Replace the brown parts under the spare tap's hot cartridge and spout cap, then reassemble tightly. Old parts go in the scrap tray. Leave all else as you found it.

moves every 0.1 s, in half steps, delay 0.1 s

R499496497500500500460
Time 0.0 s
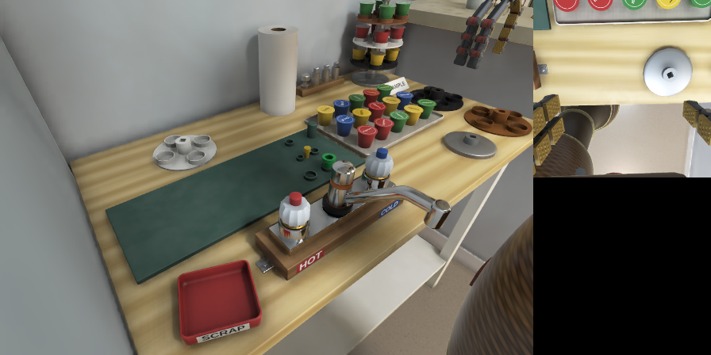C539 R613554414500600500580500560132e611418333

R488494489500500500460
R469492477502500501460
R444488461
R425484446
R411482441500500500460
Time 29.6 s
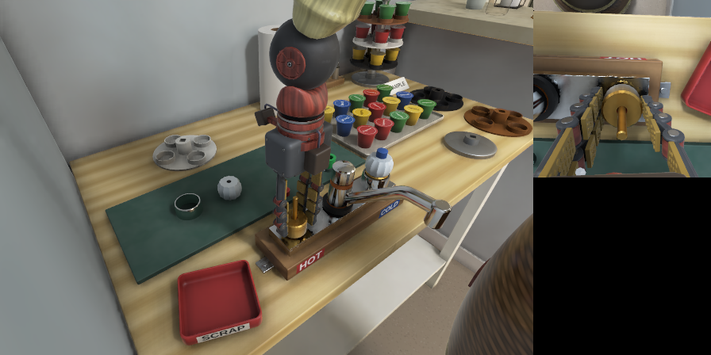C539 R509597341500600500429500430044e554436317

hold
hold
R503496499500500500511
hold
hold
hold
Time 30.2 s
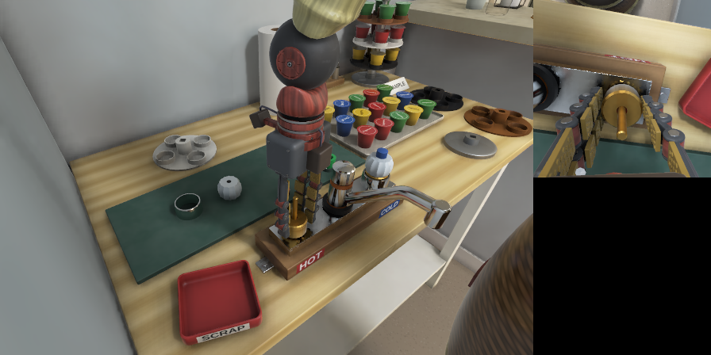C539 R509597341500600500433500426046e554436317

hold
hold
R504498500499508502500
R503498499499546502500
R503496499500588500500
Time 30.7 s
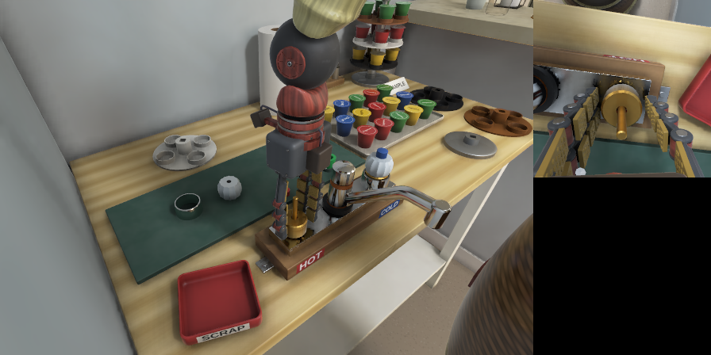C539 R509597341500600499429499430055e554436317

R503496499500610500500
R503496499500614500500
R504498500500614500500
R502496501500614500500
R502498501500614500500
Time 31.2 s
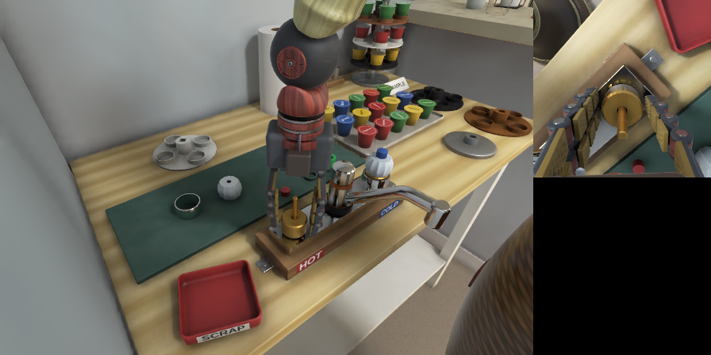C539 R509597341500600500402500521055e554436317

R503496499500614500500
R504498500500614500500
R503496499500614500500
R503496499500614500500
R503496499499614502500
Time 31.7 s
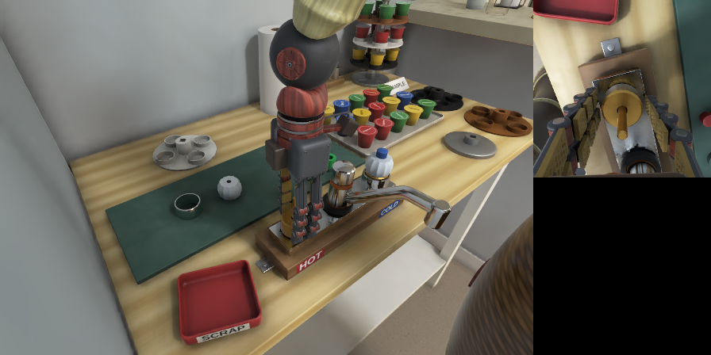C539 R509597341500600500468500595055e554436317

R503496499499614502500
R504498500500614500500
R503496499500614500500
R503496499500614500500
R503496499499614502500
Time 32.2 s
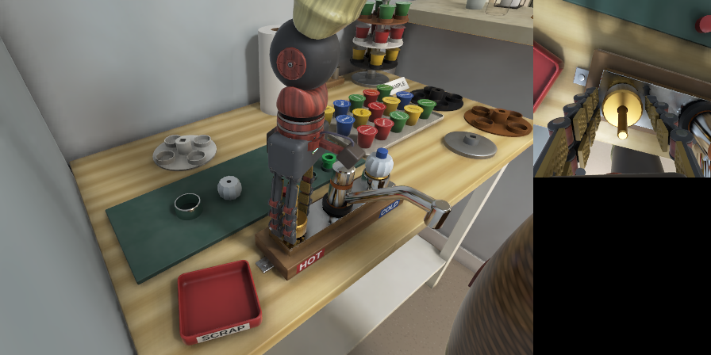C539 R509597341500600500565500576055e554436317

R503498499499614502500
R504498500499614502500
R503496499498614499500
R503496499498614499500
R502496501500614500500
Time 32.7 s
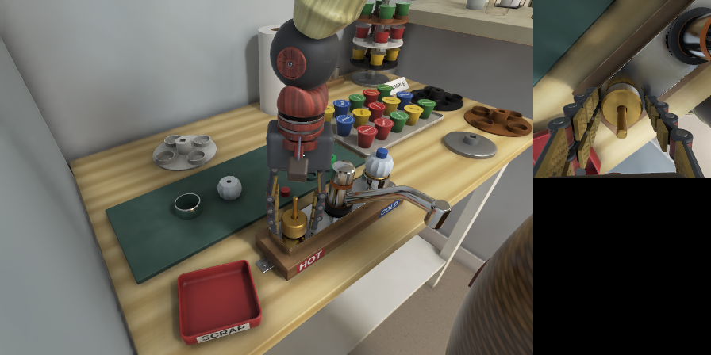C539 R509597341500600500598500482055e554436317

R504498500500614500500
R503496499500614500500
R503496499500614500500
R503496499500614500500
R503498499500614500500
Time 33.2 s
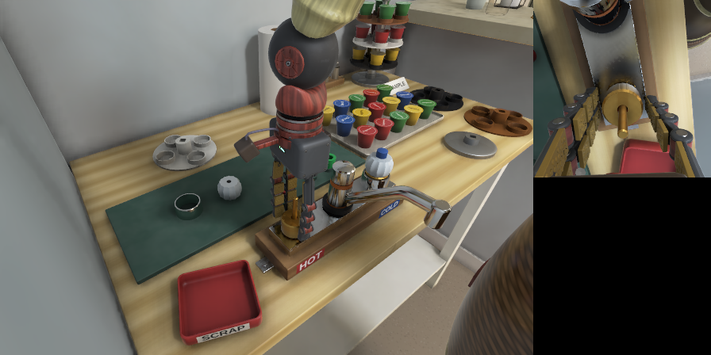C539 R509597341500600500535500406055e554436317

R503498499502606501483
R503496499502568501500
R504496497499526502500
R503496499499504502500
hold
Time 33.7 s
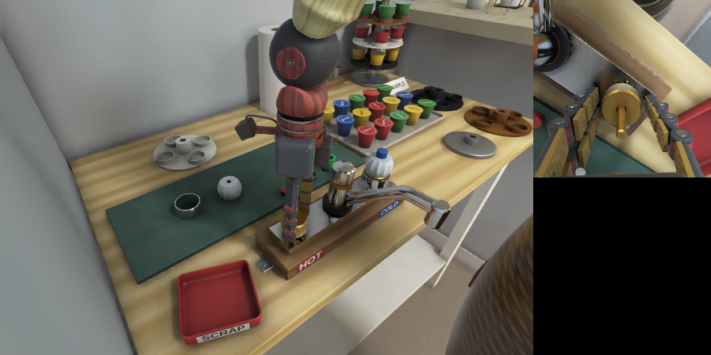C539 R509597341500600500475500403055e554436317

hold
hold
hold
hold
hold
hold
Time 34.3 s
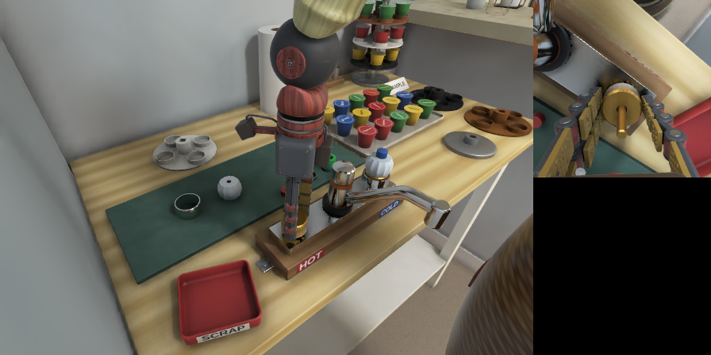C539 R509597341500600500475500403045e554436317

hold
hold
R503496499500500500504
R503496499500492500500
R503494499500454500500
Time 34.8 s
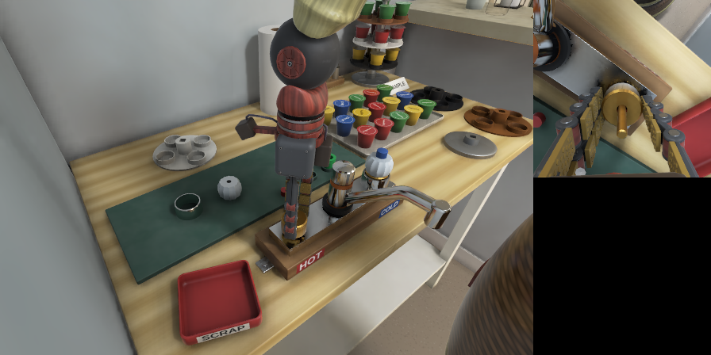C539 R509597341500600500475500403045e554436317

R503492499500414500500
R503492499500392500500
R504492500502386501500
R504492500502384501500
R504492500502386501500
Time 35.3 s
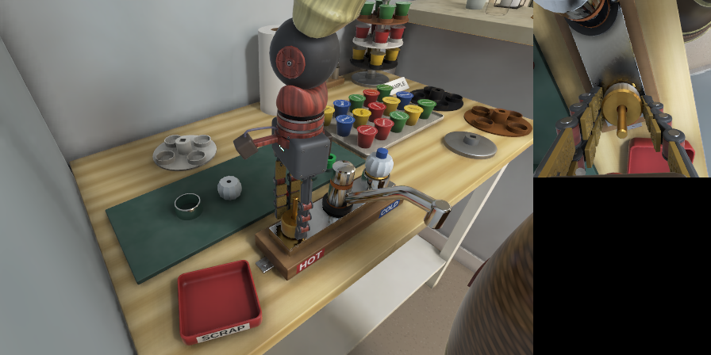C539 R509597341500600500546500411045e555436317

R503492499502386501500
R502492501502386501500
R502492501502386501500
R502492501502386501500
R502490501502386501500
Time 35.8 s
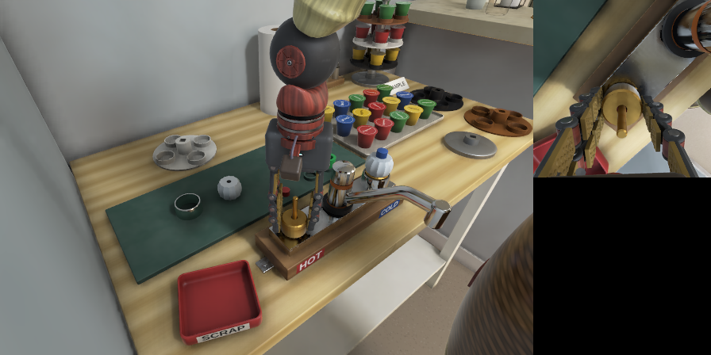C539 R509597341500600500600500494045e555436317

R502490501502386501500
R502490501502386501500
R502490501500386500500
R500490500500386500500
R500490500500384500500
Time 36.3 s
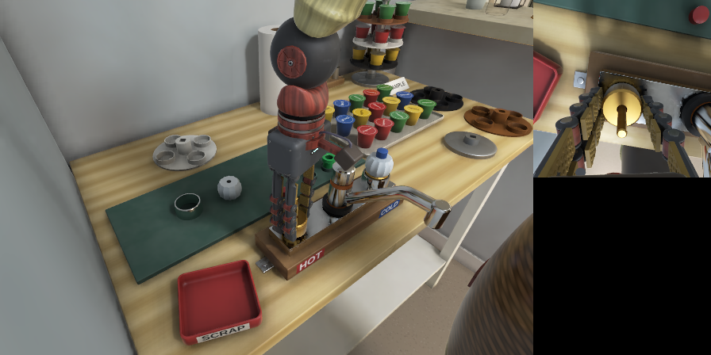C539 R509597341500600500557500582045e555436317

R500490500501384503500
R501490498501386503500
R501490498500386500500
R501490498500386500500
R501490498502386501500
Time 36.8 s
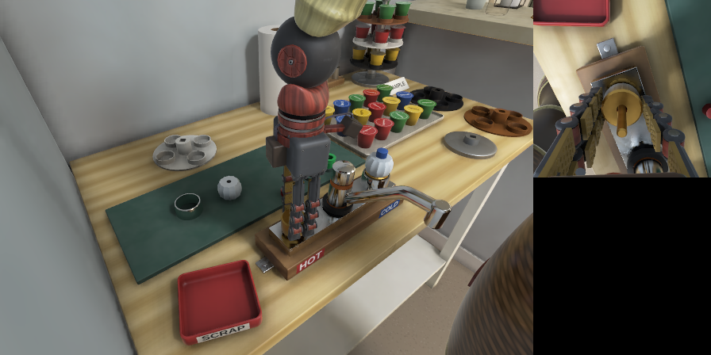C539 R509597341500600500458500591045e555436317

R501490498502386501500
R503490499500386500500
R503490499500386500500
R503490499500386500500
R503490499500386500500
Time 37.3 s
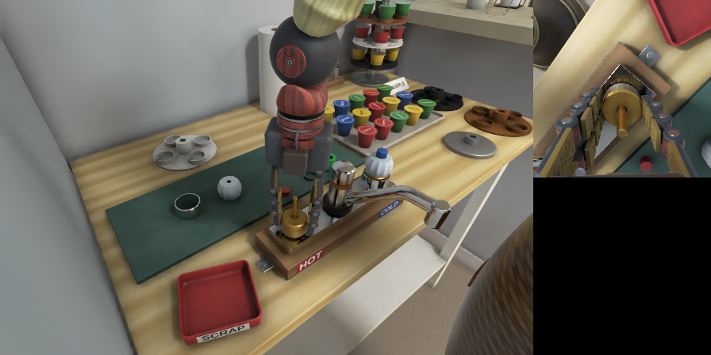C539 R509597341500600500401500510044e555436316

R503490499500386500500
R503490499500392500500
R503490499500430500500
hold
R503490499500496500500
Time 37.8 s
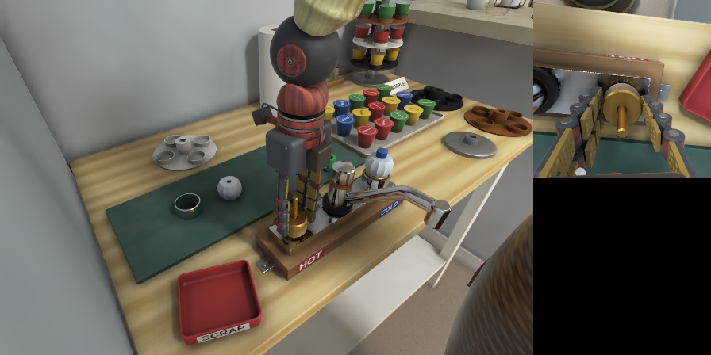C539 R509596341500600500431500428044e555435316

hold
R503496499
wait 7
R503498499500500500510
hold
hold
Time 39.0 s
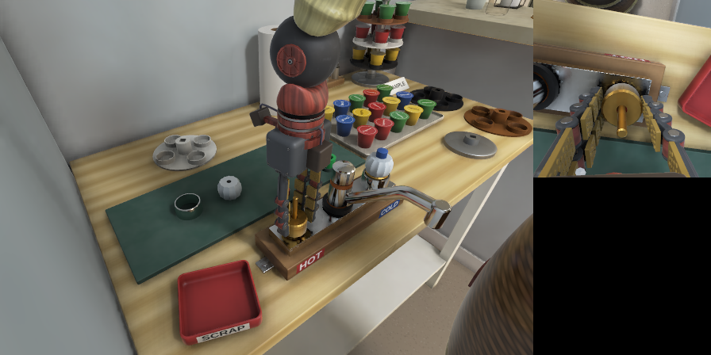C539 R509596341500600500432500426044e555436316

hold
hold
hold
R504496500
R504494500500528500500
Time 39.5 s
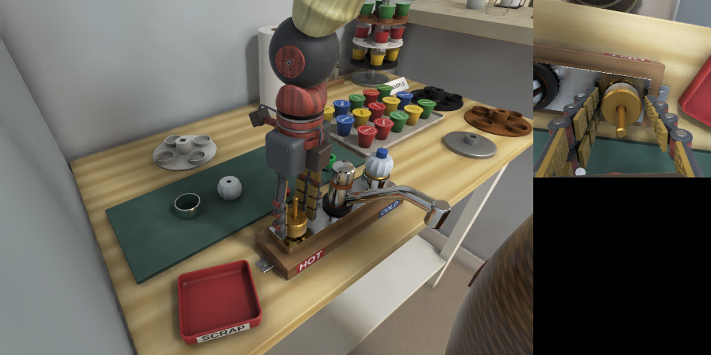C539 R509597341500600500432500426055e555436317

R503492499500574500500
R503492499500604500500
R503494499500614500500
R503498499499614502500
R503498499499614502500
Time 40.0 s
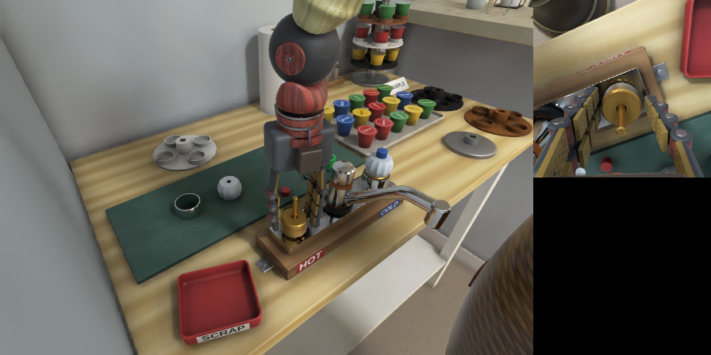C539 R509596341500600500402500482055e555435316

R504498500500614500500
R504498500500614500500
R503498499500614500500
R503498499500614500500
R503496499500614500500
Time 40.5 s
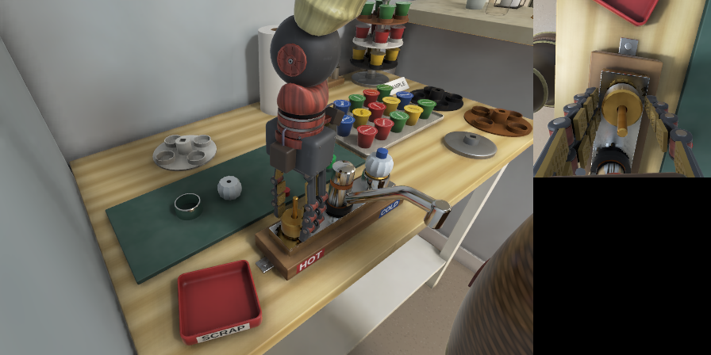C539 R509596341500600500434500576055e555436316

R503498499499614502500
R503498499499614502500
R504498500498614499500
R504496500498614499500
R503498499500614500500
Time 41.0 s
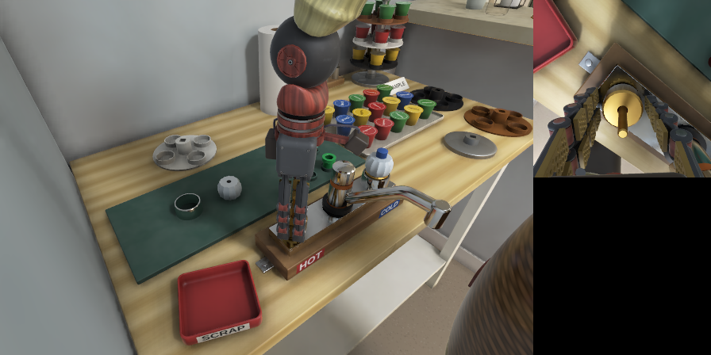C539 R509596341500600500531500595055e555436316

R503498499500614500500
R503496499500614500500
R503496499499614502500
R503496499499614502500
R504496500500614500500
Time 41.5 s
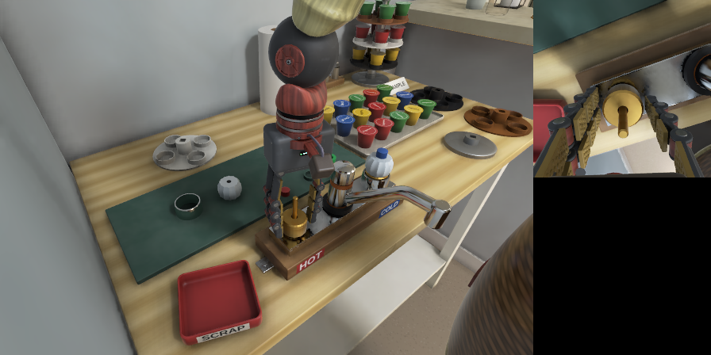C539 R509597341500600500598500521055e555436317

R503496499500614500500
R503498499500614500500
R503498499500614500500
R503496499500614500500
R503496499499614502500
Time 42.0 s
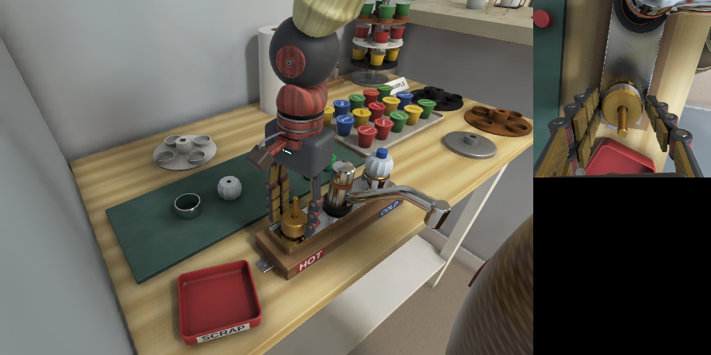C539 R509597341500600500568500427055e555436317

R503496499499614502500
R504496500500614500483
R503496499500584500500
R503498499500540500500
hold
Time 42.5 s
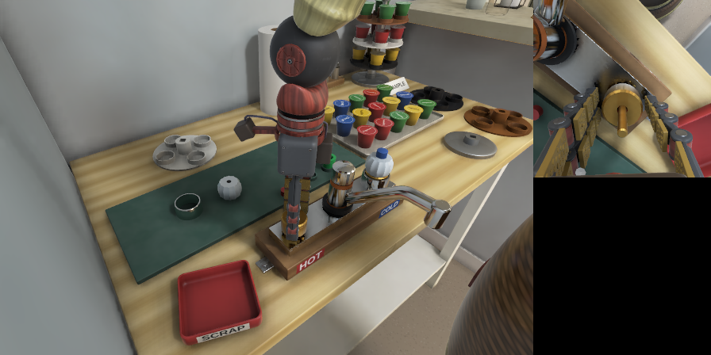C539 R509596341500600500479500402055e555436317

hold
hold
hold
hold
hold
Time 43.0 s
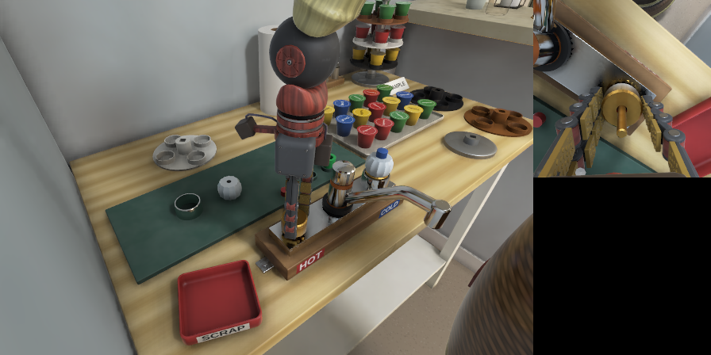C539 R509597341500600500475500403045e555436317

R503496499500500500504
hold
R503494499500472500500
R503492499500428500500
R503490499502396501500
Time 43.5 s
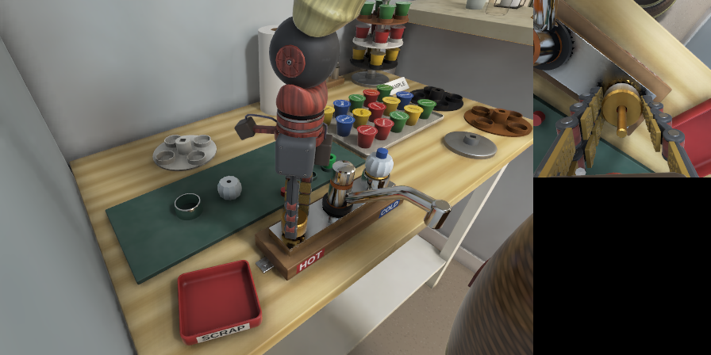C539 R509597341500600500482500402044e555436317

R503490499502388501500
R503490499500386500500
R503490499502386501500
R502490501502386501500
R502490501502386501500
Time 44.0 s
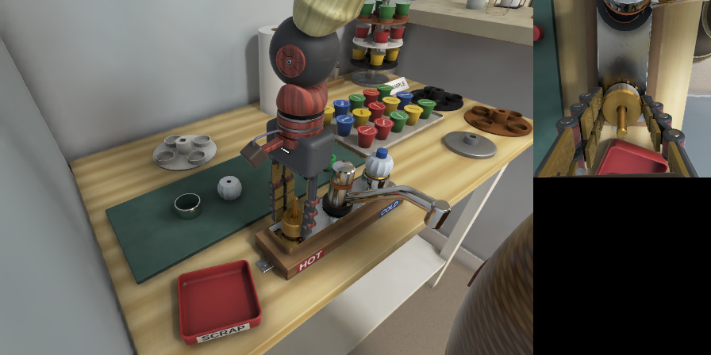C539 R509597341500600500572500431044e555436316

R502490501502386501500
R502490501502386501500
R502490501502384501500
R502490501502384501500
R502490501500386500500
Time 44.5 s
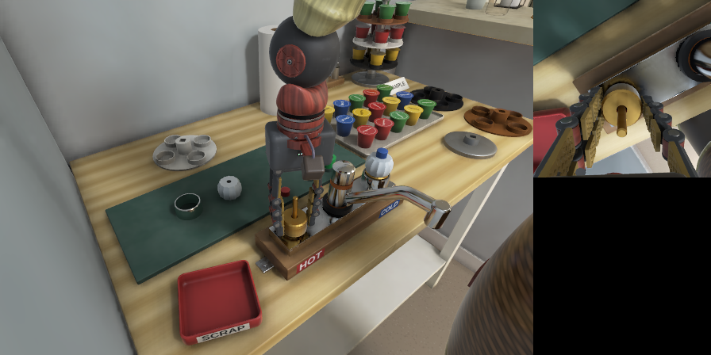C539 R509596341500600500596500527044e555436316

R502490501500386500500
R500490500499386502500
R501490498501386503500
R501490498501386503500
R501490498500386500500
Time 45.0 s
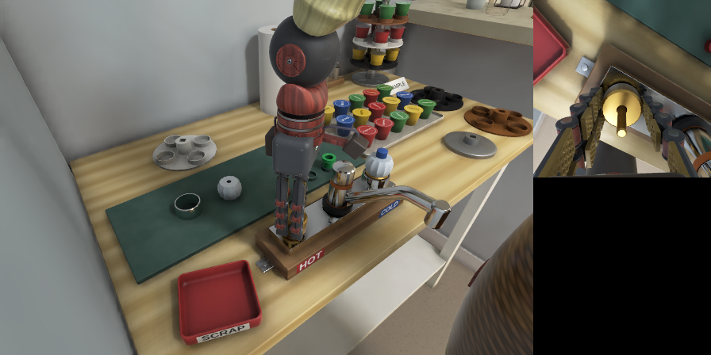C539 R509596341500600500526500596044e555436316

R501490498500386500500
R501490498500386500500
R501490498500386500500
R501490498499386502500
R503490499499386502500
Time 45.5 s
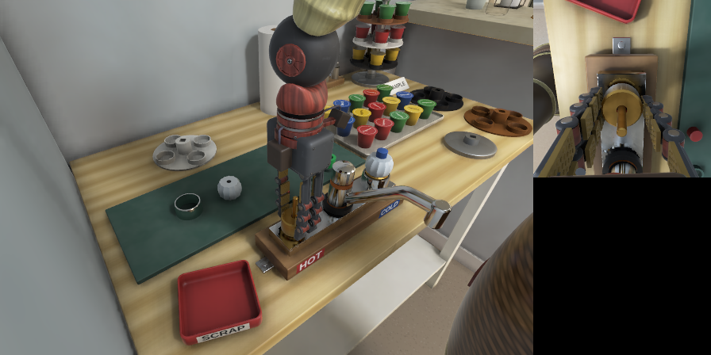C539 R509596341500600500424500565044e555435316

R503492499500386500500
R505498498502386501500
R505498498500386500500
R505498498500386500500
R504496500500386500500
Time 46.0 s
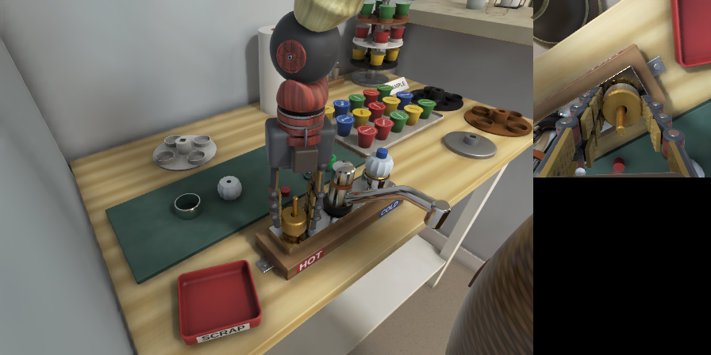C539 R509595341500600500403500477044e556435316

R504496500500414500500
R503496499500458500500
hold
hold
R504494500
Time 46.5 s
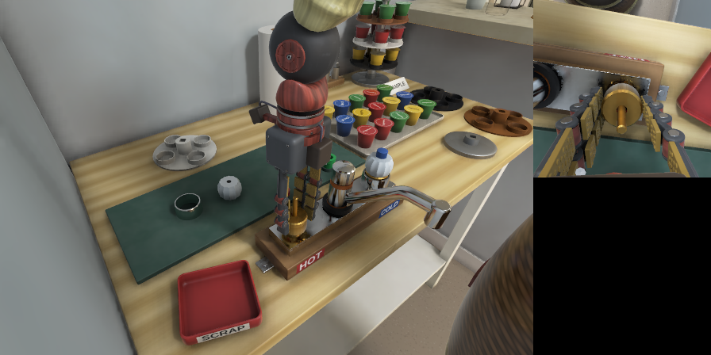C539 R509595341500600500432500426044e556435316

R504478500
R503460499
R503444499502502501500
R503436499
R503434499500504500500
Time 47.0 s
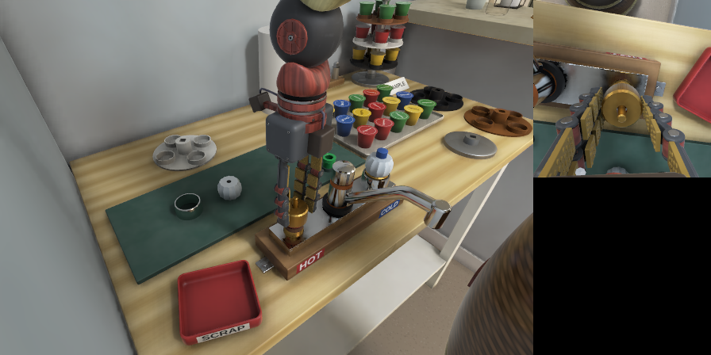C539 R509589341500600500432500427044e560431314

R501436503
R492446516498504499500
R480462533
R462486554500504500500
R450508573
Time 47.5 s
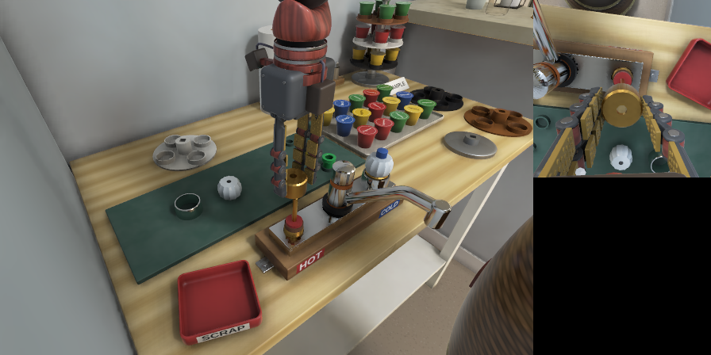C539 R507575344500600500430500429044e566425311

R444530579500504500500
R449544575
R461564561502504501500
R471578546
R482590529503504504500
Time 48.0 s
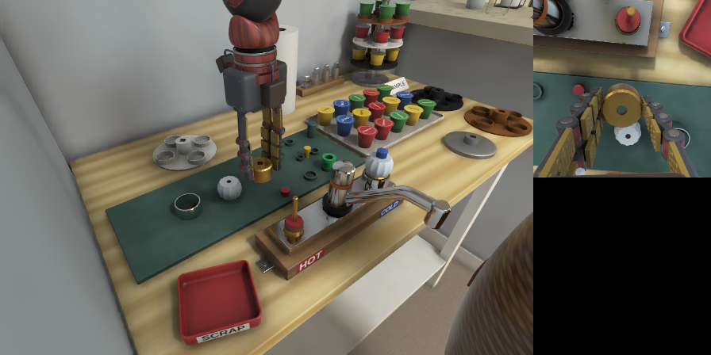C539 R493584363501600499427500431044e553437324

R489590517
R498576508
R502556501502502501500
R503534499
R504520497502502501500
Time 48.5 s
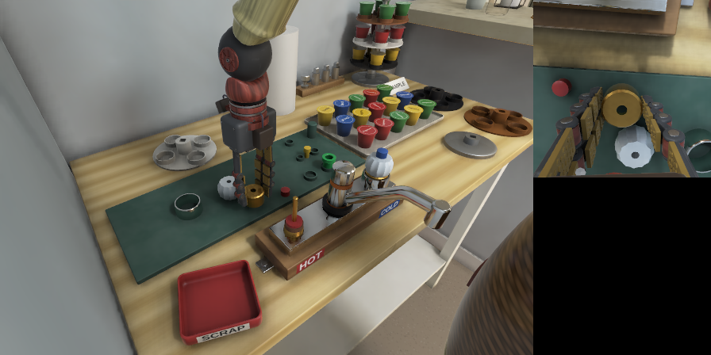C539 R490607368500600500426500433044e542453333

R503506499
hold
hold
R503500499500500500515
hold
hold
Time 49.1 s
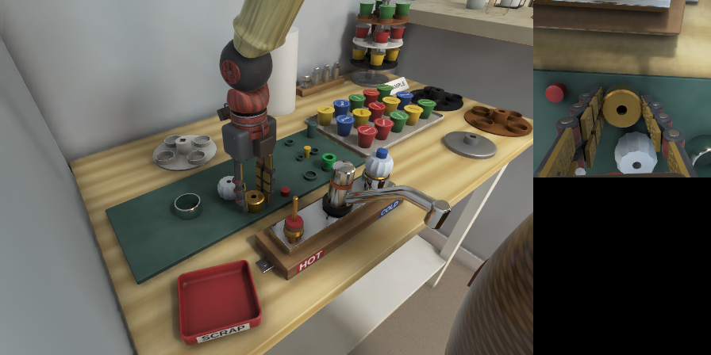C539 R490609368500600500425500434044e541454333

hold
hold
hold
R505494498
hold
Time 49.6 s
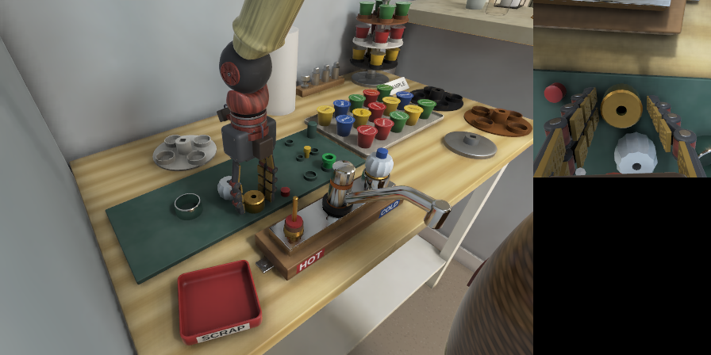C539 R490609368500600500425500434060e541454333

R503484499
R503466499
R503446499500514500500
R505436498500540500500
R507434495500568500468
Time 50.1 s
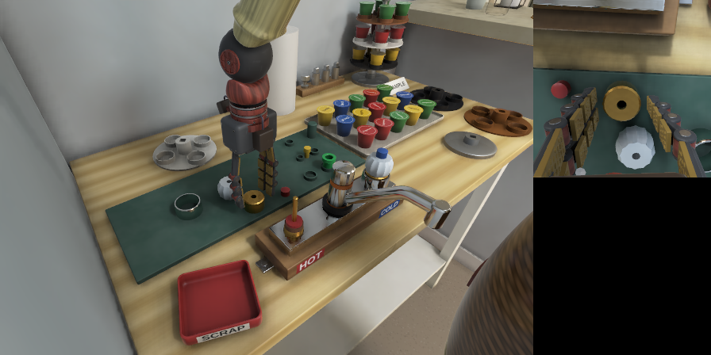C539 R490603368500600500423500436060e544450331

R509434491499586502500
R512436486497594501500
R518440480498598499500
R521444473498598499500
R527450467500598500500
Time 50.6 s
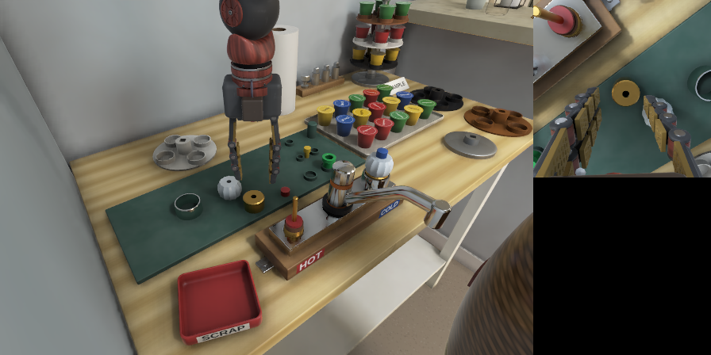C539 R492587365499600500400499506049e551439326

R532458461498600499500
R535466455498600499500
R537472452498598499500
R538478450498598499500
R538484450498598499500
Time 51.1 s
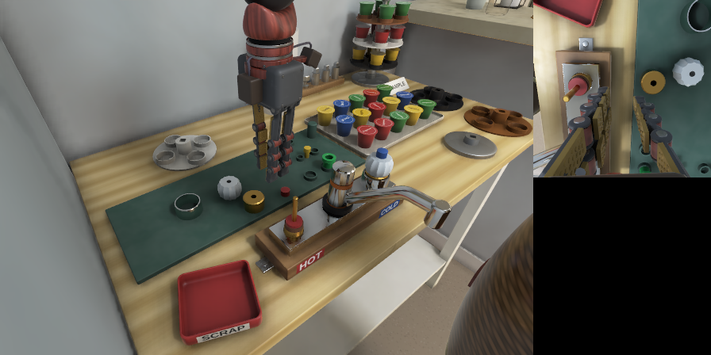C539 R500577354500600500442499582028e560430317

R540490451498600499500
R533506459500600500500
R524530472500598500500
R513550484497598501500
R506558494497598501500
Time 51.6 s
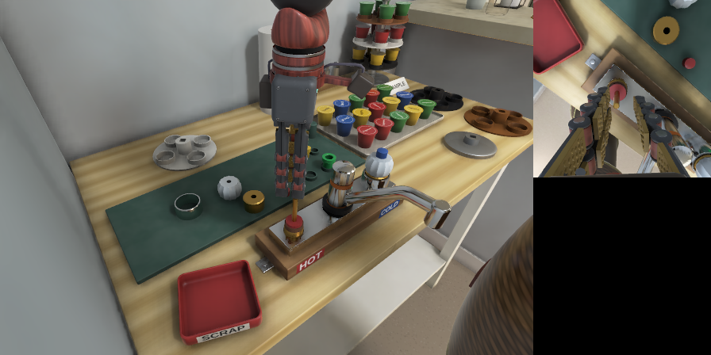C539 R508578343500600501528499596028e565426312

R504552500498586499500
R504540500500562500500
R504524497501536503472
hold
hold
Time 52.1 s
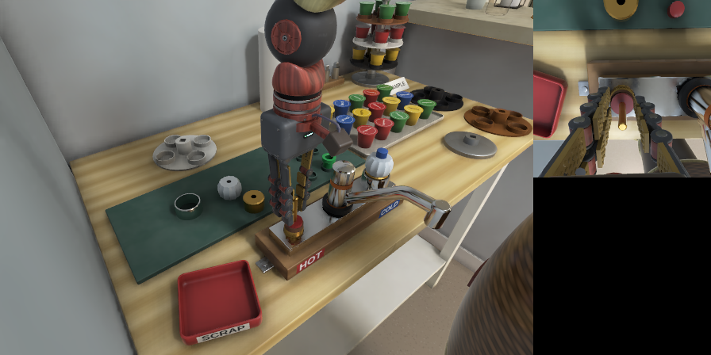C539 R508591343500600500580500560028e558433315

hold
R504498502
hold
hold
R503496499
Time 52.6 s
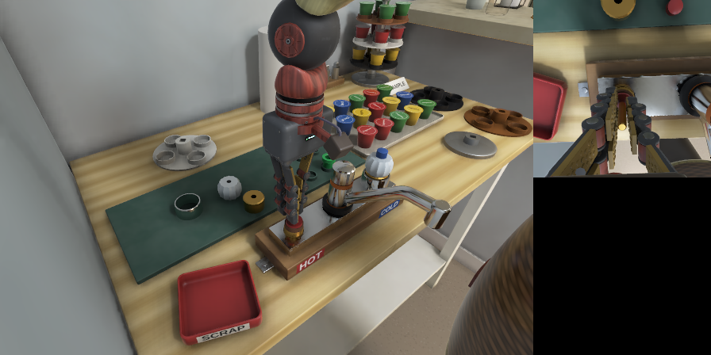C539 R508592342500600500581500559008e558433315

R503496499500500500500
hold
hold
hold
hold
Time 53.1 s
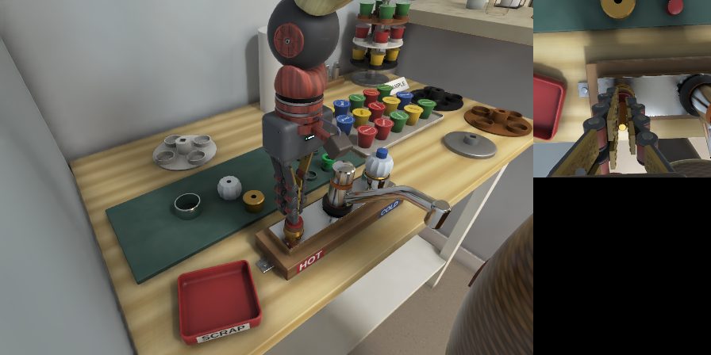C539 R508592342500600500581500559007e558433315

hold
R503480499
R503462499
R503450499
R500450500
